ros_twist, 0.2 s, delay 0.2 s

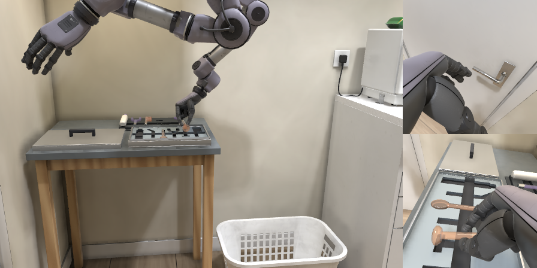R 96 -254 64, -5 45 -89, 100 -4 -7, 1, tips 16 34 124, 21 56 126, 5 45 64, -12 42 57, -28 39 52. L 370 294 369, 50 -42 -76, -49 -86 16, 96, tips 15 12 123, 26 -105 124, 5 -106 125, -16 -106 122, -40 -102 103. Base. Camera -90 1201 439, 8 -96 -28, -100 -8 1

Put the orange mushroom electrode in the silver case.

right_twist: {linear: {x: -0.001, y: 0.001, z: -0.002}, angular: {x: 0.00, y: 0.00, z: 0.00}}
right_gripper: {position: 0.000}
right_thumb: {thumb_x: 0.000, thumb_y: 0.000, thumb_z: 0.000}
right_index: {index_x: 0.000, index_y: 0.000, index_z: 0.000}
right_middle: {middle_x: 0.000, middle_y: 0.000, middle_z: 0.000}
right_ring: {ring_x: 0.000, ring_y: 0.000, ring_z: 0.000}
right_little: {little_x: 0.000, little_y: 0.000, little_z: 0.000}
left_twist: {linear: {x: 0.000, y: 0.000, z: 0.000}, angular: {x: 0.00, y: 0.00, z: 0.00}}
left_gripper: {position: 0.096}
left_thumb: {thumb_x: 0.000, thumb_y: 0.000, thumb_z: 0.000}
left_index: {index_x: 0.000, index_y: 0.000, index_z: 0.000}
left_middle: {middle_x: 0.000, middle_y: 0.000, middle_z: 0.000}
left_ring: {ring_x: 0.000, ring_y: 0.000, ring_z: 0.000}
left_little: {little_x: 0.000, little_y: 0.000, little_z: 0.000}
cmd_vel: {linear: {x: 0.000, y: 0.000}, angular: {z: 0.00}}
